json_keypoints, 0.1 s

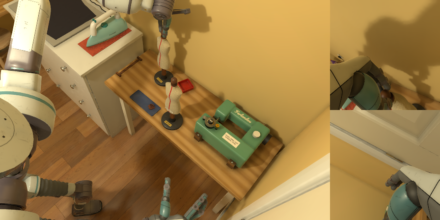R 641 -83 1023, 50 86 12, 86 -50 1, 119, tips 21 -14 152, 30 130 154, 6 130 155. L 639 654 1123, -1 -1 -100, 5 -100 1, 19, tips 22 -37 153, 33 -75 155, 9 -77 155. Base. Camera 544 -291 1930, 6 52 -85, 99 -10 0
{"right": {"points": [581.4, -185.5, 1007.9, 581.2, -47.5, 1022.0, 701.3, -117.6, 1023.1], "thumb": [21.3, -13.6, 151.9], "index": [29.9, 129.6, 153.6], "middle": [5.7, 130.2, 154.5]}, "left": {"points": [640.3, 655.1, 1243.0, 640.1, 634.9, 1123.2, 638.1, 673.8, 1122.9], "thumb": [22.1, -36.6, 153.0], "index": [33.4, -75.0, 154.6], "middle": [9.3, -76.8, 154.6]}, "base": [0.0, 0.0, 0.000]}

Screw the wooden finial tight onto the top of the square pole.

{"right": {"points": [581.1, -184.4, 1007.9, 581.2, -46.4, 1021.9, 701.2, -116.6, 1023.0], "thumb": [21.2, -13.5, 151.9]}, "left": {"points": [638.7, 655.5, 1240.9, 634.2, 644.3, 1120.9, 642.8, 665.9, 1120.8], "thumb": [22.1, -45.1, 151.5], "index": [32.7, -71.3, 153.8], "middle": [8.8, -73.5, 153.6]}, "base": [0.1, 0.0, 0.000]}
